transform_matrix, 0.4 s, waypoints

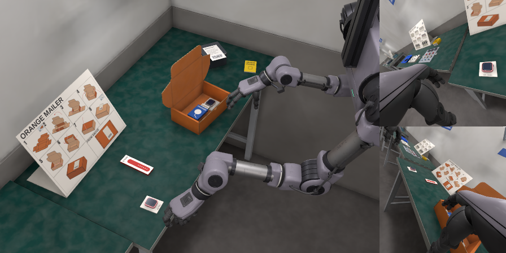R 379 -260 916, 20 5 -98, 94 26 21, 96, tips 15 -12 123, 26 106 124, 5 106 125, -11 40 66, -27 37 60. L 569 284 900, 0 0 -100, -89 -45 0, 71, tips 15 -4 125, 24 -90 126, 5 -90 126, -11 -40 66, -27 -37 60. Base. Camera 461 1061 2112, 7 -70 -71, -99 -10 0
right matrix: -0.262 0.944 0.200 0.379 0.965 0.257 0.054 -0.260 0.000 0.207 -0.978 0.916; gripper: 0.096; thumb: 0.015 -0.012 0.123; index: 0.026 0.106 0.124; middle: 0.005 0.106 0.125; ring: -0.011 0.040 0.066; little: -0.027 0.037 0.060
left matrix: 0.447 -0.895 0.002 0.569 -0.895 -0.447 0.001 0.284 0.000 -0.002 -1.000 0.900; gripper: 0.071; thumb: 0.015 -0.004 0.125; index: 0.024 -0.090 0.126; middle: 0.005 -0.090 0.126; ring: -0.011 -0.040 0.066; little: -0.027 -0.037 0.060
base: 0.000 0.000 0.000

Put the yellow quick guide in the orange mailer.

right matrix: -0.190 0.967 0.168 0.370 0.982 0.186 0.038 -0.357 0.006 0.172 -0.985 0.900; gripper: 0.081; thumb: 0.015 -0.001 0.124; index: 0.025 0.092 0.125; middle: 0.005 0.094 0.125
left index: 0.025 -0.090 0.126; little: -0.027 -0.037 0.059
base: 0.000 0.000 0.001
